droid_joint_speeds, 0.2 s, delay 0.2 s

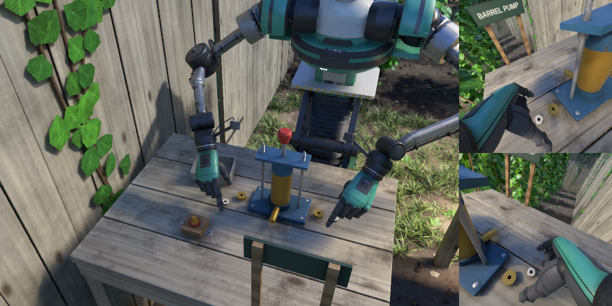R joints 35 54 -43 95 65 -44 24, 540 -213 42, -6 37 -93, 99 15 0, 65, tips 15 -7 124, 15 102 125, 6 44 74, -10 40 66, -21 39 60. L joints 64 55 -85 107 -136 38 -113, 497 100 42, -6 -37 -93, -99 14 1, 68, tips 15 10 124, 15 -103 124, 6 -43 74, -10 -40 66, -22 -39 59. Torso joints 271. Base. Camera 1279 115 833, -72 -30 -62, -36 93 -3

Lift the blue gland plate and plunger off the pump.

[0.15, 0.18, 0.17, 0.50, -0.05, -0.41, 0.52, 0.51, 0.001, 0.012, 0.000, 0.000, 0.009, 0.001, 0.000, 0.000, 0.000, 0.000, 0.000, 0.000, 0.000, 0.000, 0.000, 0.29, 0.02, 0.21, 0.29, 0.29, 0.48, 0.12, 0.49, -0.005, -0.003, -0.001, -0.001, 0.005, 0.001, 0.000, 0.000, 0.000, 0.000, 0.000, 0.000, 0.000, 0.000, 0.000, 0.000, 0.000, 0.000, 0.00]
